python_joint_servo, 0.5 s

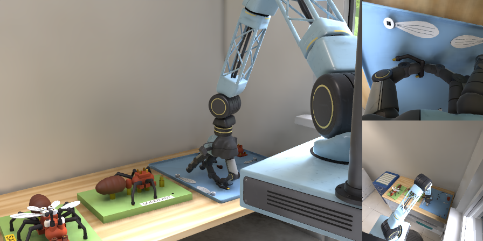R joints 36 46 15 117 -37 16 15, 607 -224 789, 9 -1 -100, 99 -10 9, 5, tips 0 -16 158, 30 124 157, 0 12 160, -30 120 161. Torso joints 524. Camera -353 921 1361, 69 -69 -23, -71 -70 -2
arm.servo_j([0.625, 0.800, 0.270, 2.045, -0.638, 0.277, 0.270])
arm.gripper.move(0.005)
arm.move_thumb(0.000, -0.016, 0.158)
arm.move_index(0.030, 0.124, 0.157)
arm.move_middle(0.000, 0.012, 0.160)
arm.move_ring(-0.030, 0.120, 0.161)
torso.move(0.524)

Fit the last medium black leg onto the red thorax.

arm.servo_j([0.624, 0.801, 0.268, 2.045, -0.638, 0.276, 0.270])
arm.gripper.move(0.000)
arm.move_thumb(0.000, -0.013, 0.157)
arm.move_index(0.030, 0.110, 0.168)
arm.move_middle(0.000, 0.007, 0.158)
arm.move_ring(-0.030, 0.111, 0.167)
